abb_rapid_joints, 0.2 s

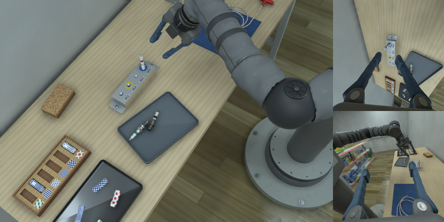R joints -4 29 38 135 -99 105 -67, 351 -241 309, 35 92 -16, 93 -36 -4, 124. L joints 90 23 -93 91 -137 80 -81, 660 13 181, 47 -18 -86, -62 63 -47, 45. Camera 589 689 990, 6 -49 -87, -100 -2 -5
T_ROB_R: MoveAbsJ [-4.5,28.7,37.9,135.0,-99.0,104.8,-67.3], vmax, fine, tool0;
T_ROB_R: g_MoveTo 124.0;
T_ROB_L: MoveAbsJ [90.0,22.7,-92.9,90.9,-136.6,79.9,-81.5], vmax, fine, tool0;
T_ROB_L: g_MoveTo 44.8;

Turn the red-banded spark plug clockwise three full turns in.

Stop;
